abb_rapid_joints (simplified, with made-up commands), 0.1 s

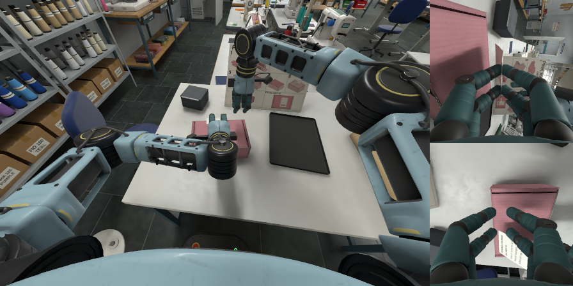R joints 103 10 -101 56 105 -90 -141, 579 -67 969, 0 0 -100, -100 -9 0, 13, tips 18 -15 131, 19 15 131, -19 15 131, -19 -15 131. L joints 69 19 -87 123 4 -109 -90, 488 15 969, 90 8 -42, 42 4 91, 0, tips 19 5 129, 19 -4 130, -19 -5 130, -19 5 131. Torso joints 640. Base. Head 3 53. Camera 128 4 1332, 60 3 -80, 6 -100 0
T_ROB_R: MoveAbsJ [102.9,10.5,-101.3,55.8,105.4,-89.9,-141.4], v10, fine, tool0;
T_ROB_R: g_MoveTo 13.4;
T_ROB_R: Set_thumb [18.4,-14.7,131.2];
T_ROB_R: Set_index [18.6,14.9,130.9];
T_ROB_R: Set_middle [-18.6,14.7,131.2];
T_ROB_R: Set_ring [-18.6,-15.0,131.2];
T_ROB_L: MoveAbsJ [68.6,19.1,-86.8,122.6,4.3,-108.5,-89.8], v10, fine, tool0;
T_ROB_L: g_MoveTo 0.0;
T_ROB_L: Set_thumb [18.8,5.4,129.2];
T_ROB_L: Set_index [18.6,-4.2,130.2];
T_ROB_L: Set_middle [-18.6,-4.7,130.5];
T_ROB_L: Set_ring [-18.6,4.9,130.6];
Set_torso [639.9];
Set_base [0.0,0.0,0.0];
Set_head [3.2,52.9];

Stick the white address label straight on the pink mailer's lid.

T_ROB_R: MoveAbsJ [102.4,8.1,-101.1,54.9,104.9,-89.1,-139.9], v100, fine, tool0;
T_ROB_R: Set_thumb [18.4,-14.6,131.5];
T_ROB_R: Set_index [18.6,15.3,131.2];
T_ROB_R: Set_middle [-18.6,15.0,131.3];
T_ROB_R: Set_ring [-18.6,-15.1,131.4];
T_ROB_L: MoveAbsJ [67.6,19.0,-88.1,121.9,3.1,-108.0,-88.7], v60, fine, tool0;
T_ROB_L: Set_thumb [19.2,-17.7,114.2];
T_ROB_L: Set_index [18.6,33.8,97.0];
T_ROB_L: Set_middle [-18.6,33.5,97.1];
T_ROB_L: Set_ring [-18.6,-34.0,96.4];
Set_base [0.1,0.0,0.0];
Set_head [3.2,52.8];
